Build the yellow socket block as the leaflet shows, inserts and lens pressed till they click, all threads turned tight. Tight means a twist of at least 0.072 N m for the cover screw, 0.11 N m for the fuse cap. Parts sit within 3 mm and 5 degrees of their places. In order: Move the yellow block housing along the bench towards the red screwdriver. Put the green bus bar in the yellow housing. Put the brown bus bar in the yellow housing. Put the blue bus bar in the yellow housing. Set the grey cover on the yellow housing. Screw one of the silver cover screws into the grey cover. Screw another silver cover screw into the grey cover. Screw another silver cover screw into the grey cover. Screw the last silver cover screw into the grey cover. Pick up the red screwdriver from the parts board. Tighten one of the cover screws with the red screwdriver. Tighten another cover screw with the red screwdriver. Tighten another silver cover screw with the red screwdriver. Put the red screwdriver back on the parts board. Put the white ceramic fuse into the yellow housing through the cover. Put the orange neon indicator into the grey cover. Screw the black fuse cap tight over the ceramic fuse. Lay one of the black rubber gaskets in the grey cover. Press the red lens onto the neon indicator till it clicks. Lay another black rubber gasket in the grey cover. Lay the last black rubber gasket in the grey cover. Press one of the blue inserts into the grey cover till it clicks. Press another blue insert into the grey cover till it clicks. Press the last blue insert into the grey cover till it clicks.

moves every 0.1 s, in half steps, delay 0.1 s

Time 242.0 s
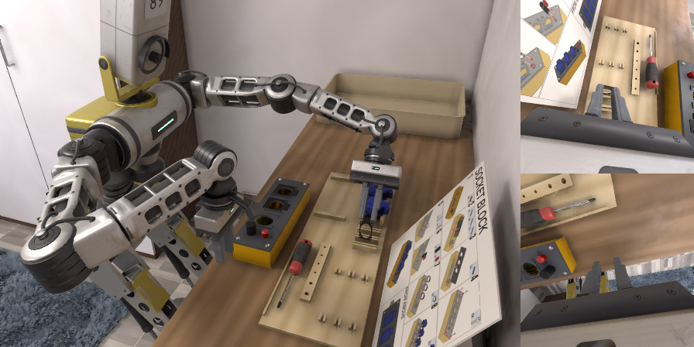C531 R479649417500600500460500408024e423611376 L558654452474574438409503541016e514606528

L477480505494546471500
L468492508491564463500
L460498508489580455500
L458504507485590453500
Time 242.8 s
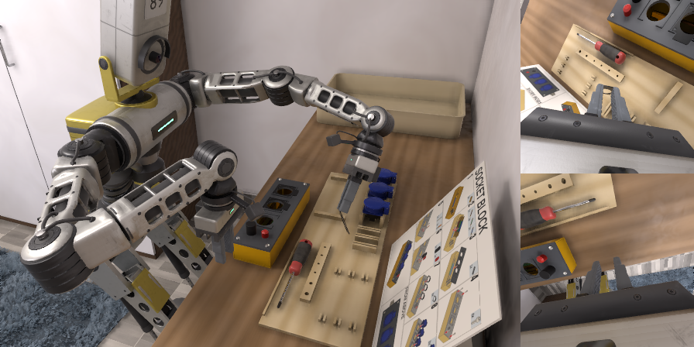C531 R479649417500600500460500408024e423611376 L543651455460582460509547588016e513600528

L458504507473598472500
L457502510471598476500
L457502510470598478500
L460502511469598484500
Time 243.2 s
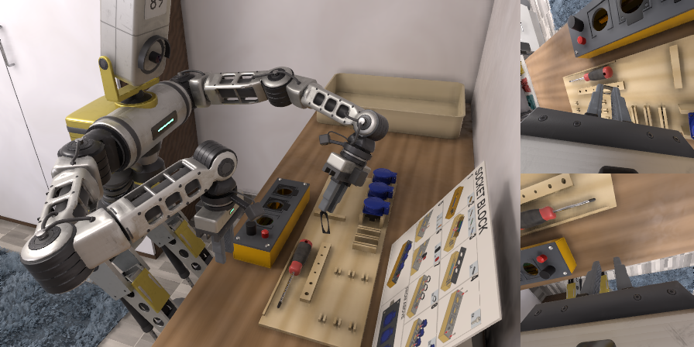C531 R479649417500600500460500408024e423611376 L533652457453585475572553545016e512600526

L459504509467600488500
L459504509465600493500
L457502510465600496500e492500484
L460500511462598500500
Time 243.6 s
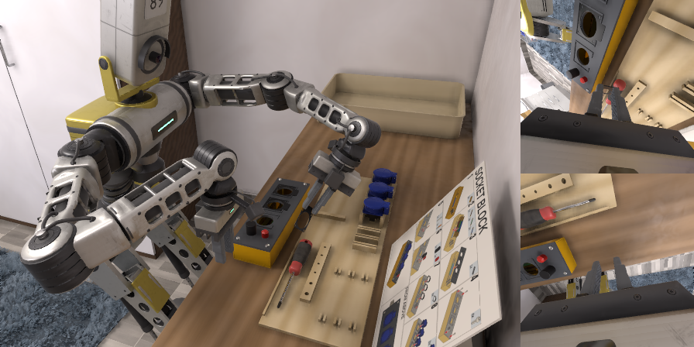C531 R479649417500600500460500408024e423611376 L524652459447584492582549470016e511602523

L460500511461598505500
L459502509461598510500
L459502509459596514500
L460502511459594518500
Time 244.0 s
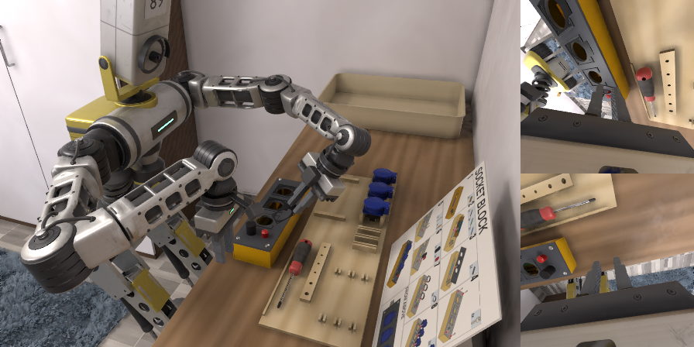C531 R479649417500600500460500408024e423611376 L515653462443582508534533412016e510603520

L462502511461588521500
L468508508468572520500
L475516506474554516500
L486526504483534510500
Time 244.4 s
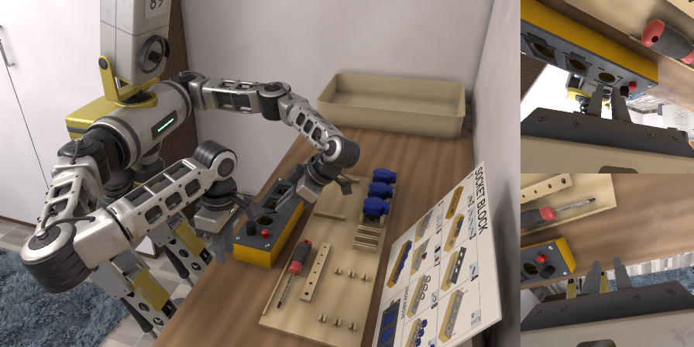C531 R479649417500600500460500408024e423611376 L507654464441578522473507404016e509607517

L492532502493518507500
L498522501497508502500
L500508500
hold
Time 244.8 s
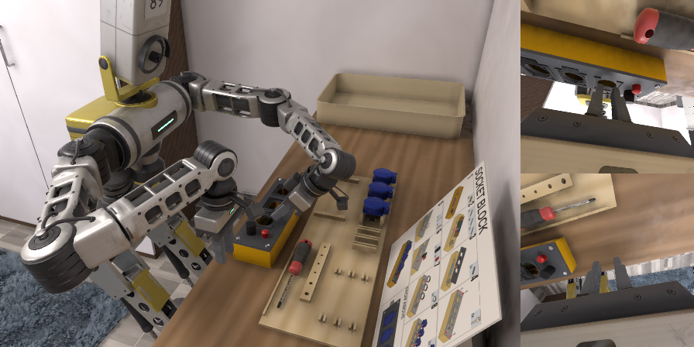C531 R479649417500600500460500408024e423611376 L506659464441577525461500408016e508610516

hold
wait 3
L500510500501500502500
L498520501
L496518500502500503500
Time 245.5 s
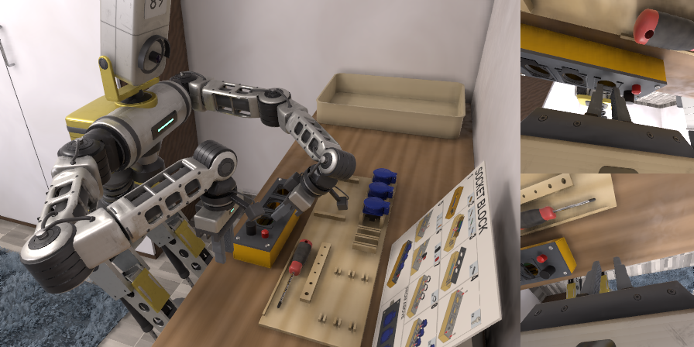C531 R479649417500600500460500408024e423611376 L506660464440576525461500408016e508611515

L494510501
hold
hold
hold
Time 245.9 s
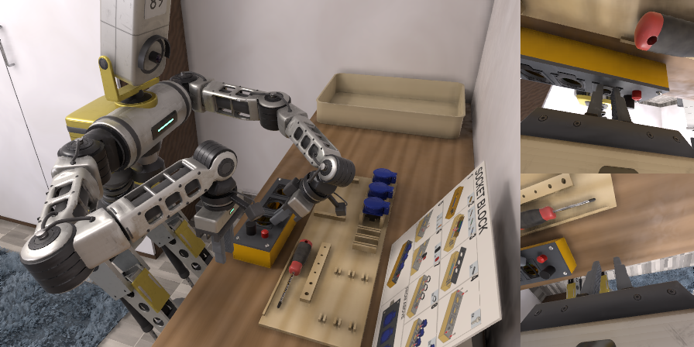C531 R479649417500600500460500408024e423611376 L505662464439575526461500408016e508613515

L500500500500500500520
hold
hold
hold
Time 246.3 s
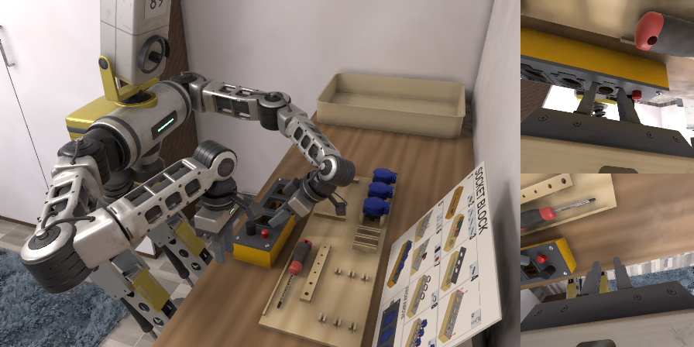C531 R479649417500600500460500408024e423611376 L505662464439575526461500408036e508613515

L500496500
Re502500499 L500476500e501480502
L507456503499500498526
L538456512495500489500
L574468520492498479500
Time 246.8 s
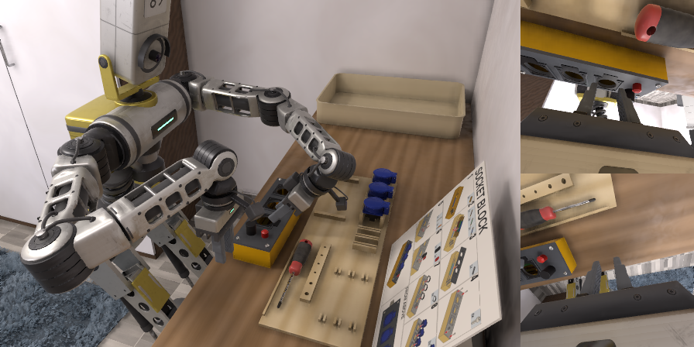C531 R479649417500600500460500408024e423611376 L506657465440576526461500408047e508609516

L603486526488498470500
L617500529485500464500
L622504530485500464500
L622504530487498463500
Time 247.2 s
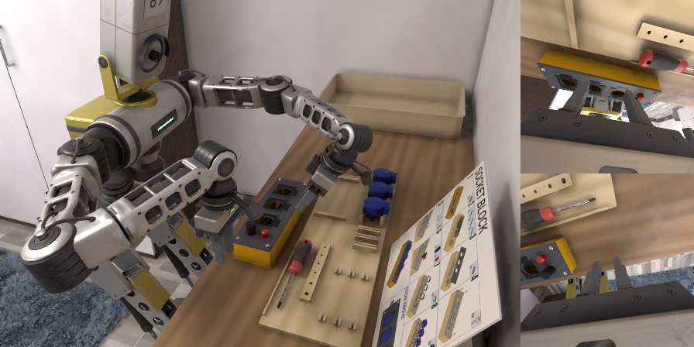C531 R479649417500600500460500408024e423611376 L526653470457588518462500408062e510603520

L622504530486498462500
L622504530484498463500
L619508530485498464500
L608514527487500468500
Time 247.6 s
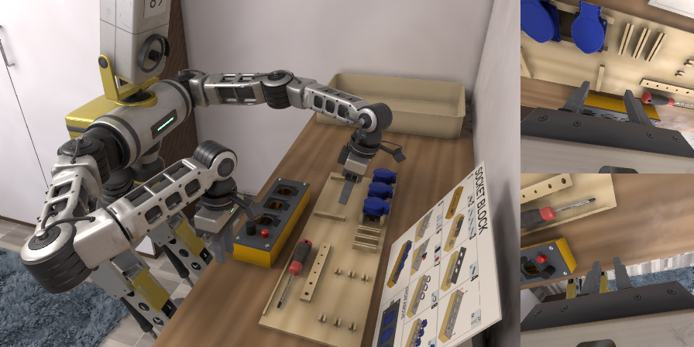C531 R479649417500600500460500408024e423611376 L553654477482598507463500407062e512601524

L572528517491500477500
L535538507495500489500
L513528502499500494500
L503512498
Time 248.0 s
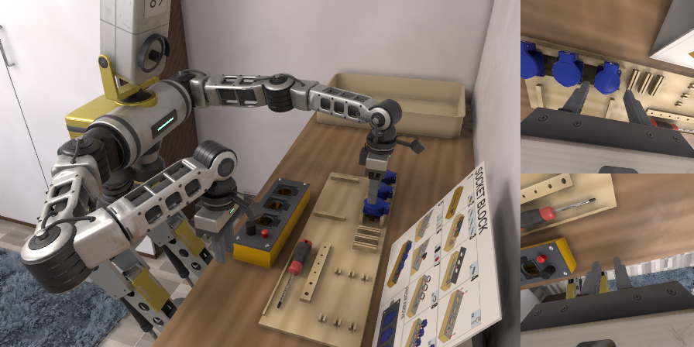C531 R479649417500600500460500408024e423611376 L569659481499600500463500407062e513605525

hold
L499500498
hold
hold
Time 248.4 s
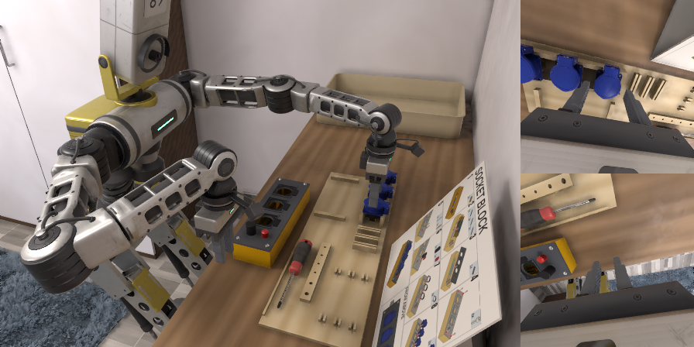C531 R479649417500600500460500408024e423611376 L570661481500600500463500407062e513605525

hold
L499516498
L499530498
L500536500
L500530500
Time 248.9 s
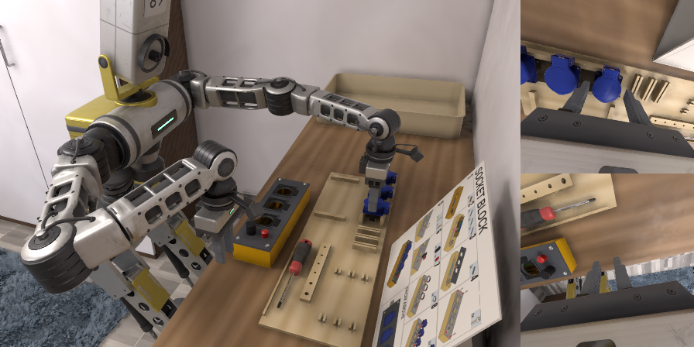C531 R479649417500600500460500408024e423611376 L570665480500600500463500407062e513607525

L500518500
hold
hold
L500500500500500500460
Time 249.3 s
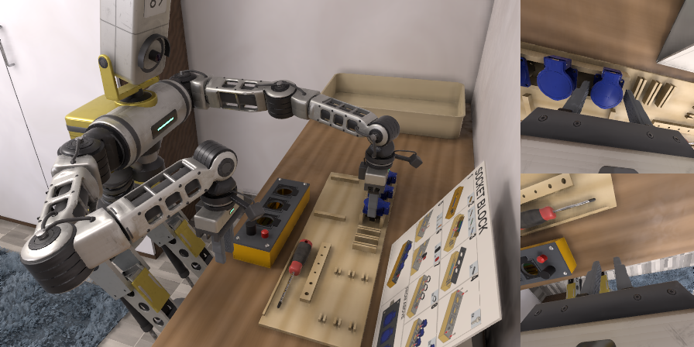C531 R479649417500600500460500408024e423611376 L570668480500600500464500407062e513609525

L500500500500500500460
L500500500500500500460
L500500500500500500490
L500500500500500500490
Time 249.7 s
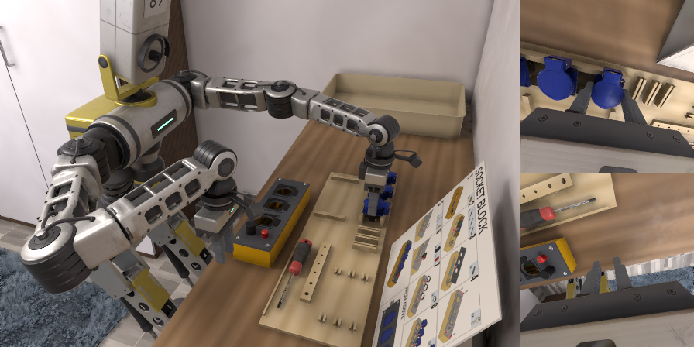C531 R479649417500600500460500408024e423611376 L570668480500600500464500407049e513609525

L500500500500500500490
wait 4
L500466500
L497436499
L478432495
L453448489e509448549
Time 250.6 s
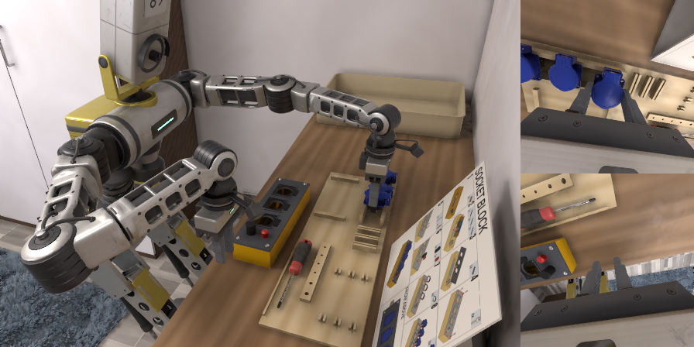C531 R479649417500600500460500408024e423611376 L569659480500600500464500407049e513605526

Re497496499 L431468486
L411488485501502502500
L400498482
L396502480
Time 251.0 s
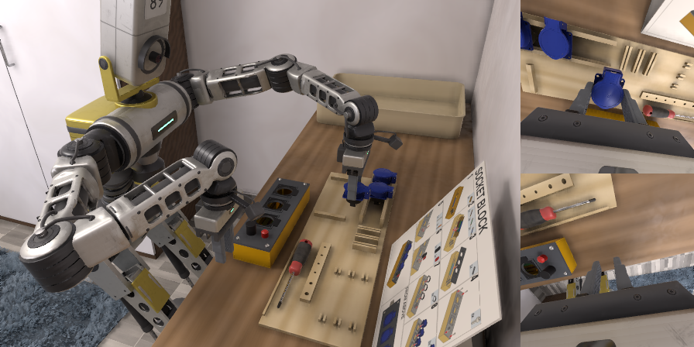C531 R479649417500600500460500408024e422610376 L552654477501600500463501407049e515595537

L393500479
L392500477498502501500
L392500477
L392500477e492478491
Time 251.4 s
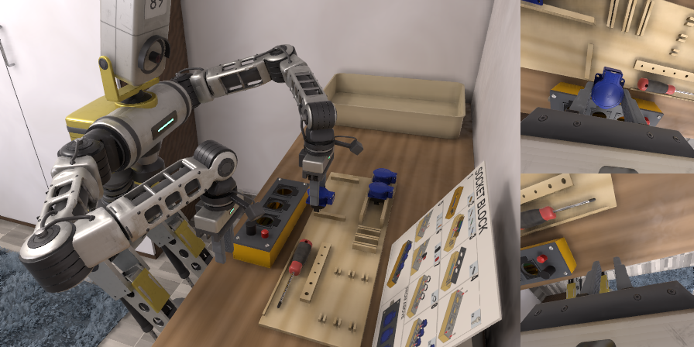C531 R479649417500600500460500408024e422610376 L529654473501600500462500407049e515590543

L393502479501502502500e488476481
L396500480
L411500482
L433500487
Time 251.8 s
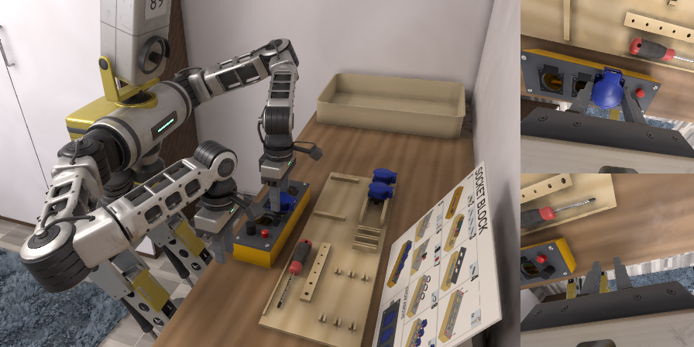C531 R479649417500600500460500408024e422610376 L506654468500600500461500408049e512585539

L461500494
L486500497
hold
hold
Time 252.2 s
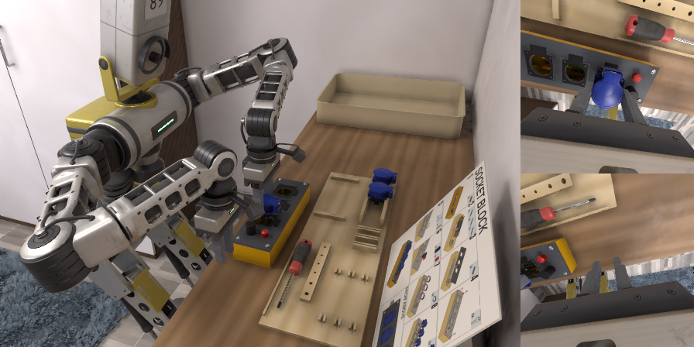C531 R479649417500600500460500408024e422610376 L499654467500600500461500408049e511584537

hold
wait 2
L498508501500502500500
L497518502
L498520501500502500500
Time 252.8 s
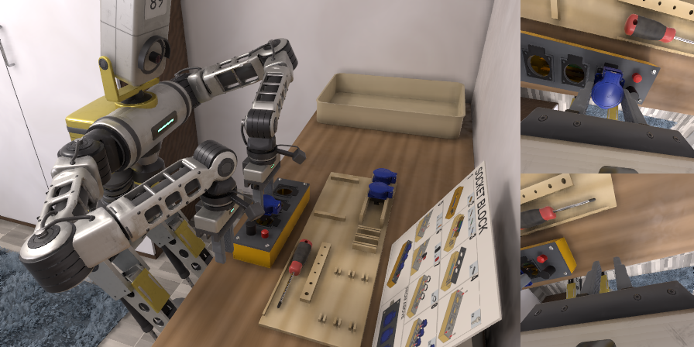C531 R479649417500600500460500408024e422610376 L499655467500600500461500408049e511584536

L500518500
L500518500
L500518500
L500520500
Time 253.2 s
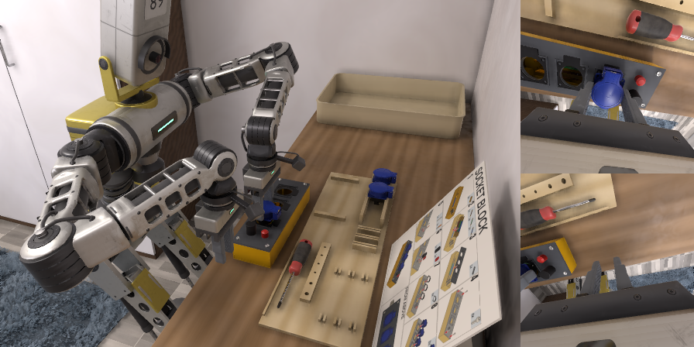C531 R479649417500600500460500408024e422610376 L499660467500600500460500408049e512587536

L498522501
L498516501
hold
hold
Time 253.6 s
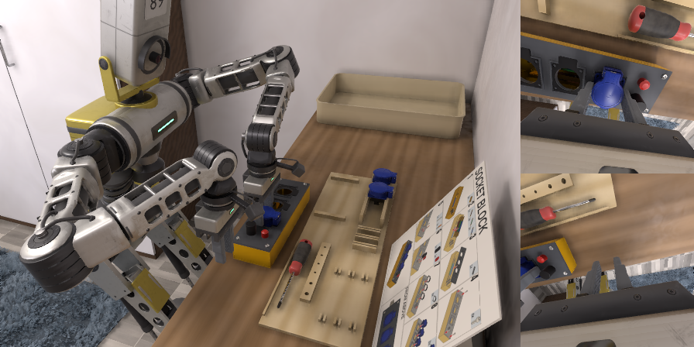C531 R479649417500600500460500408024e422610376 L499663467500600500460500408049e513589535

L500508500
L500518500
L500526500
L500532500
hold
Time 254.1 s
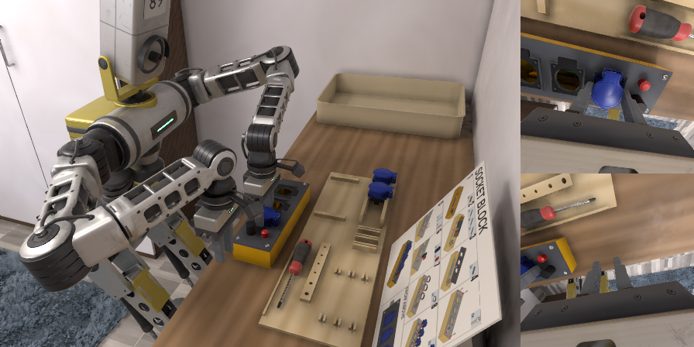C531 R479649418500600500460500408024e422610376 L499664467500600500460500408050e513589535

hold
L500522500
L500512500e499498498
L500502500
L500494500
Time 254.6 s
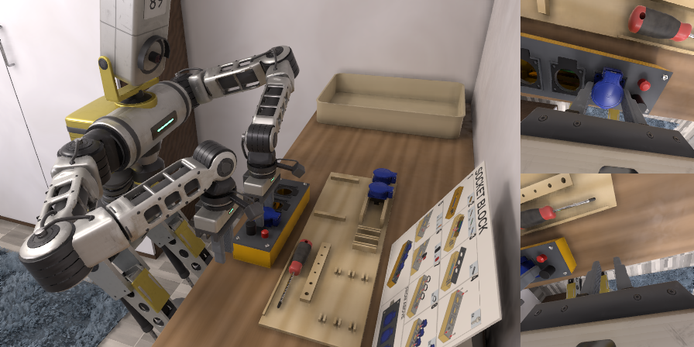C531 R479649417500600500460500408024e422610376 L499664467500600500460500408049e513589535

L500492500
hold
hold
hold
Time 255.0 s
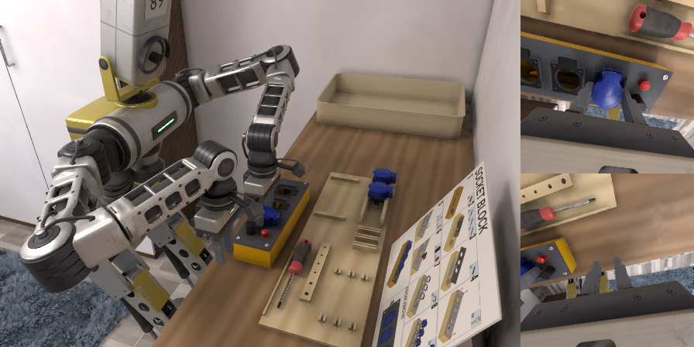C531 R479649417500600500460500408024e422610376 L499663467499600500460500408049e513588535

L500498500
L500500500499500498510
L500500500499500498509
hold
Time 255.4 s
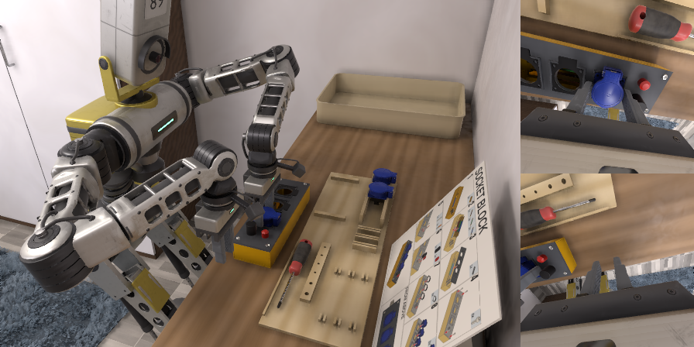C531 R479649417500600500460500408024e422610376 L499663467499600500460500408060e513588535

hold
L500498500
L500476500
L507456503500500500504
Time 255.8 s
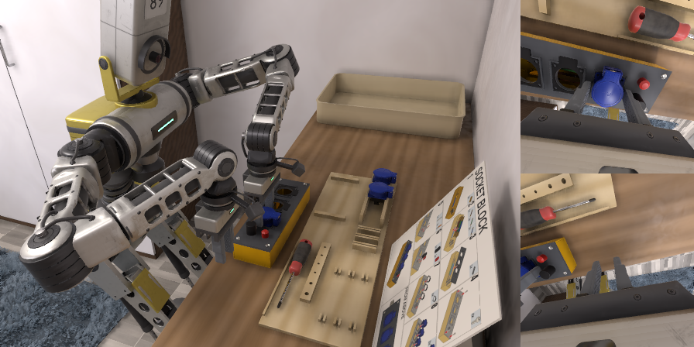C531 R479649417500600500460500408024e422610376 L499663467500600500460500408058e512588535

L534458514
L566472527
L591486538
L601498541500498500500
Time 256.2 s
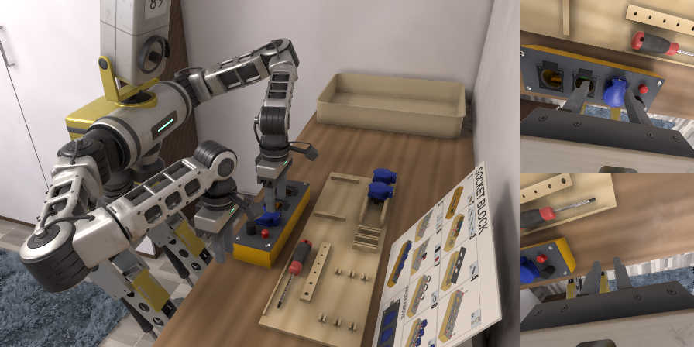C531 R479649417500600500460500408024e422610376 L509654471500600500460500408062e513586541

L603502542e509514537
L603502542e506512529
L603500542e506516522
L604500544502498499500e505516516
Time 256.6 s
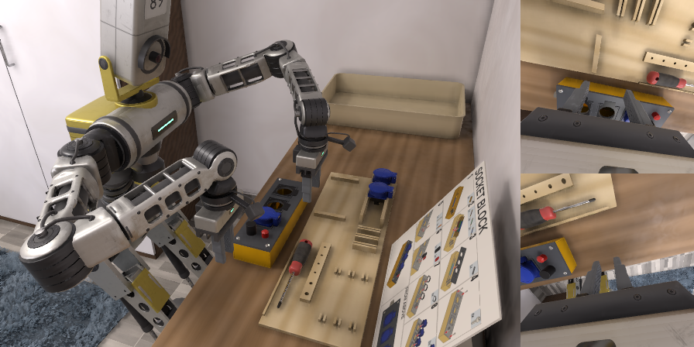C531 R479649417500600500460500408024e422610376 L532654480500600500461499408062e515589550

L604500544e505516504
L603502542500498500500
L603502542
L601502541
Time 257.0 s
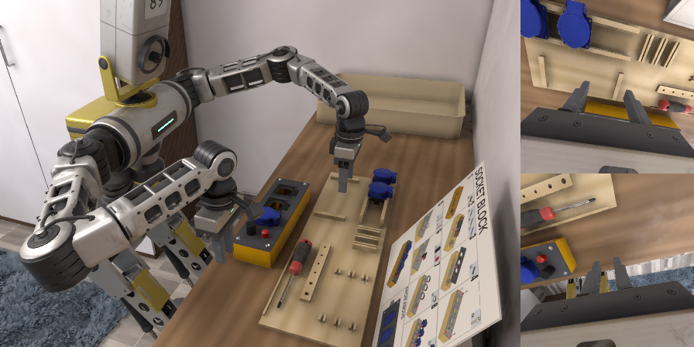C531 R479649417500600500460500408024e422610376 L555655490499600500463499407062e516593551

L592504535501498497500
L582506530
L560518522
L533534512
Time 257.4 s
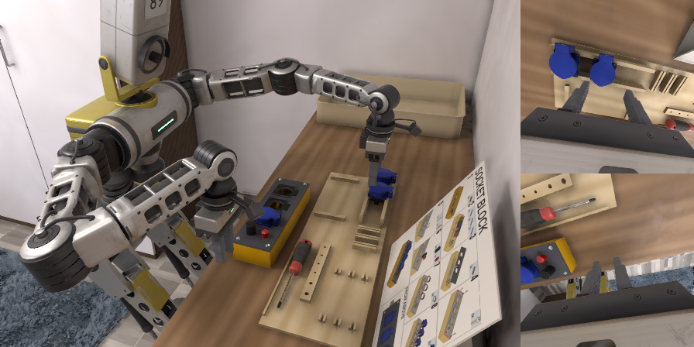C531 R479649417500600500460500408024e422610376 L574656498500600500464500407062e517599543

L514532503
hold
L499502498
L499500498
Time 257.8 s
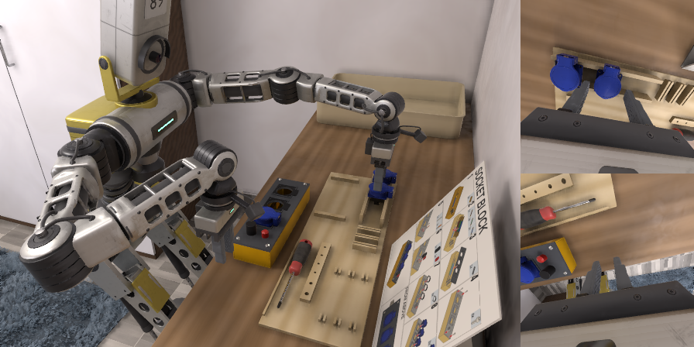C531 R479649417500600500460500408024e422610376 L577661499500600500463500407062e517604539

hold
hold
L500500500
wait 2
L500516500
L502530499
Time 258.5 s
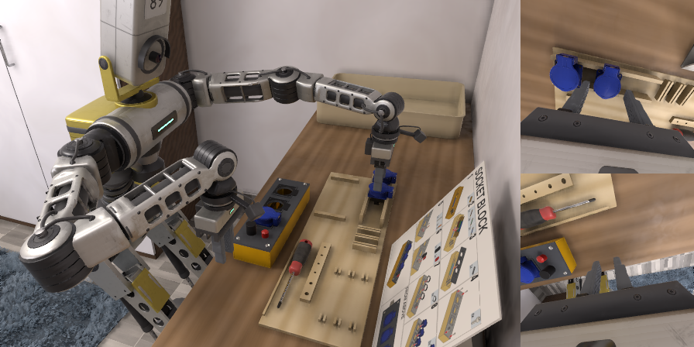C531 R479649417500600500460500408024e422610376 L577661499500600500463500407062e517604539

L502536499
L500530500
L500518500
hold
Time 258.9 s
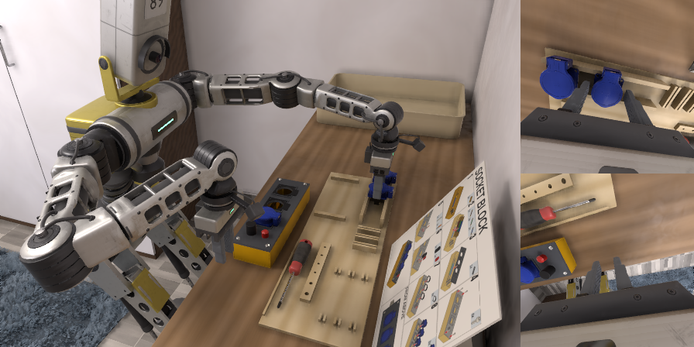C531 R479649417500600500460500408024e422610376 L577668499500600500463500407062e517607539

hold
L500500500500500500460
L500500500500500500460
L500500500500500500460
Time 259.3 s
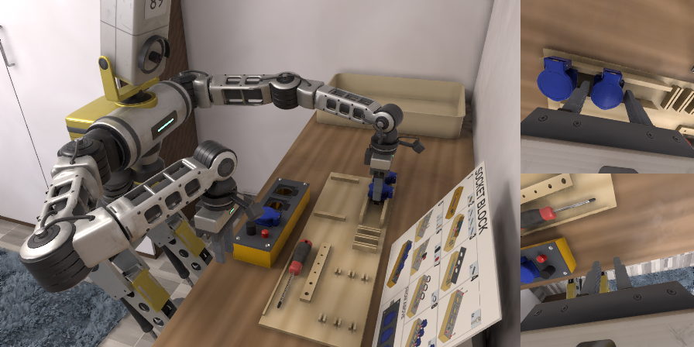C531 R479649417500600500460500408024e422610376 L577668499500600500463500407061e517608538

L500500500500500500490
L500500500500500500490
L500500500500500500490
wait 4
L500466500
L497432499
L483412496
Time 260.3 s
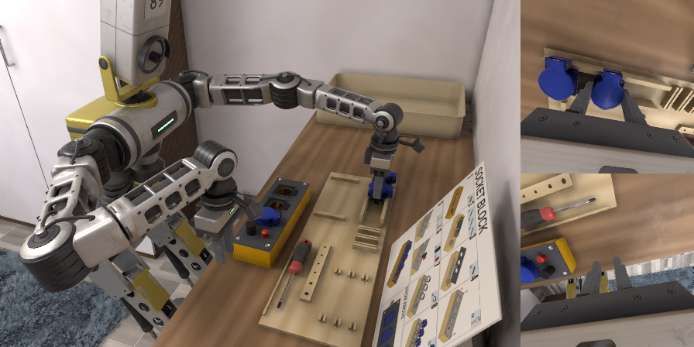C531 R479649417500600500460500408024e422610376 L577666499500600500463500407050e517606539

L468418494
L446446489
L426476482e497460556
L413490481499502503500e495466553
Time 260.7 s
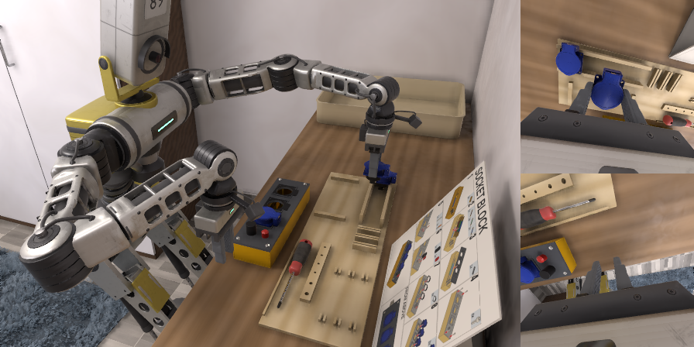C531 R479649417500600500460500408024e422610376 L570650497501600500463500407050e517596546

L396496477e493472546
L385500474e492476540
L380500473500502500500e492478529
L380500473e492478517
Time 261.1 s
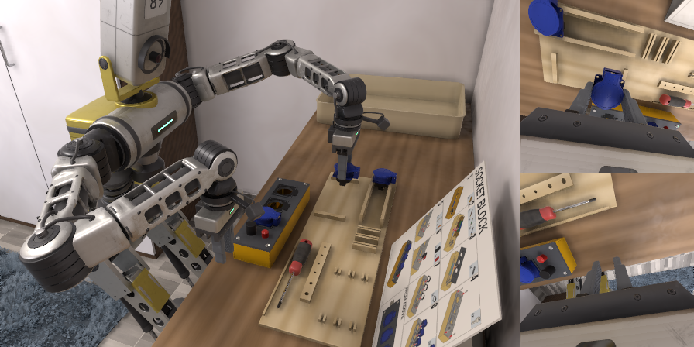C531 R479649417500600500460500408024e422610376 L548649492500600500463500407050e515589556

L380500473499502503500e492478502
L380500473499502503500
L382502472
L395510475
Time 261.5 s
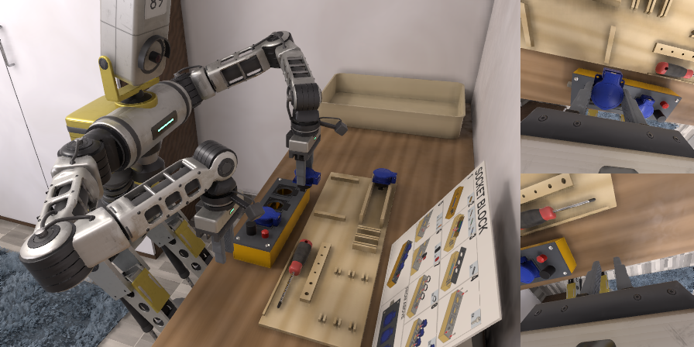C531 R479649417500600500460500408024e422610376 L522648487500600500461500408050e513584558

L433528483
L469536491501502502500
L489524497
hold
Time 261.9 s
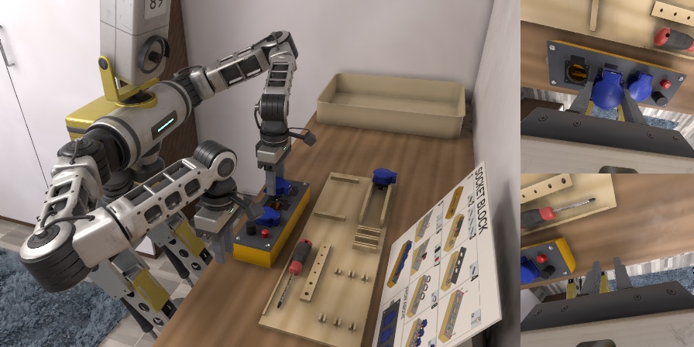C531 R479649417500600500460500408024e422610376 L506653483500600500461500408050e513584554

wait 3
L500500500
hold
hold
L500510500498500497500
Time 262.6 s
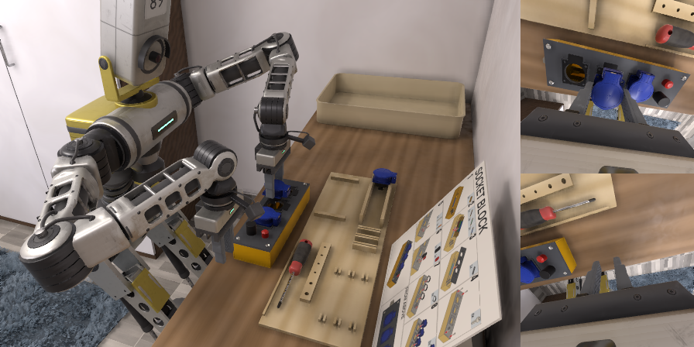C531 R479649417500600500460500408024e422610376 L506654483500600500460500408050e513584553

L502520499
L500520500499500498500e501502497
L500518500499500498500e500500496
L500518500
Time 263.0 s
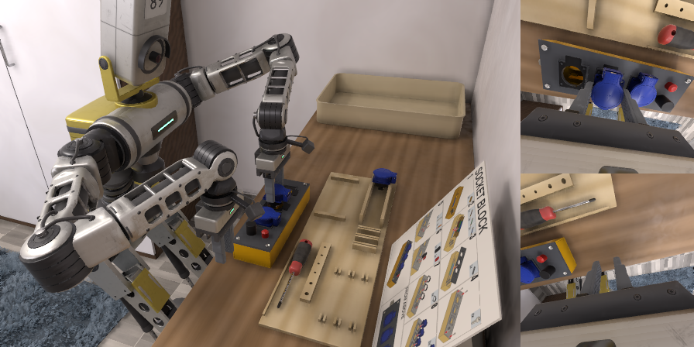C531 R479649417500600500460500408024e422610376 L506658483502600499461500408050e514585553

L500518500
L500522500
L500524500
L500514500
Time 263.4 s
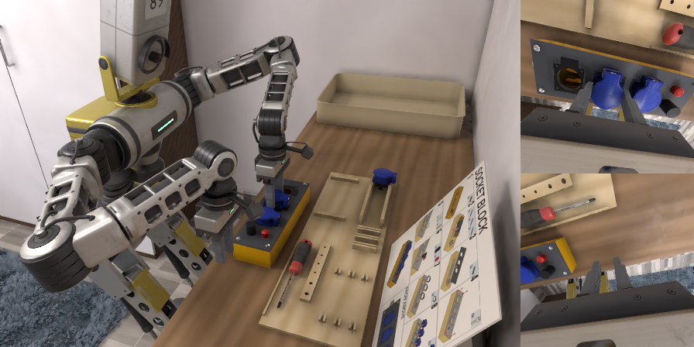C531 R479649417500600500460500408024e422610376 L506663483502600499460500408050e514587553

L500504500
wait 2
L500510500
L500518500
L500526500
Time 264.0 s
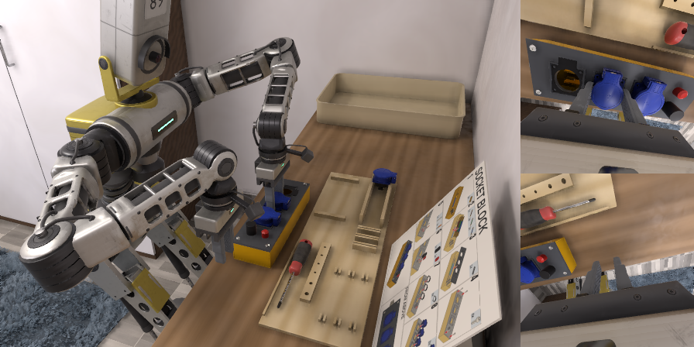C531 R479649417500600500460500408024e422610376 L506664483502600499461500408050e515588552

L500534500
hold
hold
L498524501
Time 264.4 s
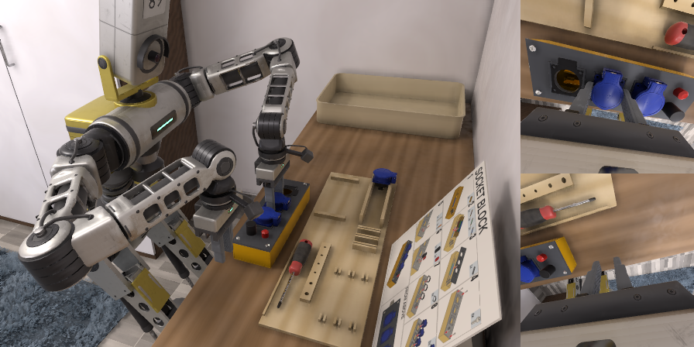C531 R479649418500600500460500408024e422610376 L506664483503600499461500408050e515588552

L498514501
L500504500
L500496500
L500494500
